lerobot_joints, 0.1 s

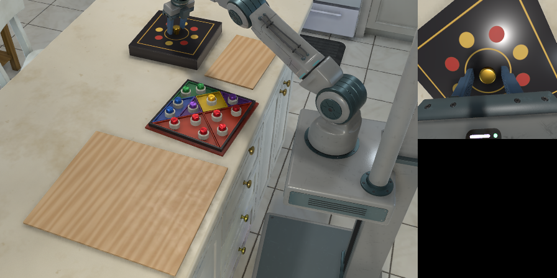R joints 24 60 -24 46 24 64 -10, 678 -407 69, 18 -11 -98, -55 -83 -1, 50. Torso joints 536. Base. Camera 142 1175 1096, 18 -70 -69, -97 -25 0
{"j1.pos": 24.4, "j2.pos": 60.4, "j3.pos": -24.4, "j4.pos": 46.4, "j5.pos": 24.1, "j6.pos": 64.4, "j7.pos": -9.6, "grip.pos": 45, "t1.pos": 536.2, "forward.pos": 0.0, "left.pos": 0.0, "turn_left.pos": 0.0}

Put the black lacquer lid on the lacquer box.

{"j1.pos": 24.4, "j2.pos": 60.6, "j3.pos": -24.3, "j4.pos": 46.6, "j5.pos": 24.1, "j6.pos": 63.9, "j7.pos": -9.7, "grip.pos": 45, "t1.pos": 536.2, "forward.pos": 0.0, "left.pos": 0.0, "turn_left.pos": 0.0}
